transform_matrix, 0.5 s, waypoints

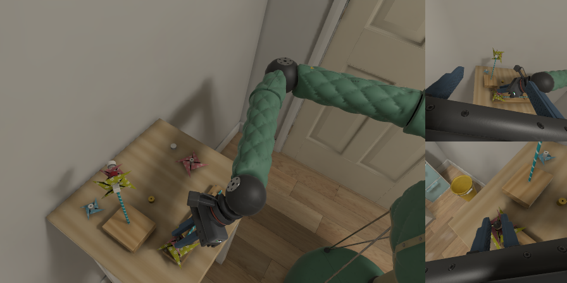R 726 243 93, 57 42 -71, 59 -80 0, 19. L 549 407 342, 88 -43 -19, -44 -90 -1, 110. Camera 623 473 782, 14 -61 -78, -94 -32 8
right matrix: 0.570 0.594 0.567 0.726 0.422 -0.804 0.419 0.243 0.705 0.001 -0.709 0.093; gripper: 0.019
left matrix: 0.168 -0.439 0.883 0.549 -0.095 -0.899 -0.428 0.407 0.981 -0.012 -0.193 0.342; gripper: 0.110

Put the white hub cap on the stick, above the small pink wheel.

right matrix: 0.570 0.593 0.568 0.723 0.421 -0.805 0.418 0.238 0.705 0.001 -0.709 0.101; gripper: 0.036
left matrix: 0.167 -0.439 0.883 0.549 -0.096 -0.899 -0.428 0.407 0.981 -0.013 -0.192 0.342
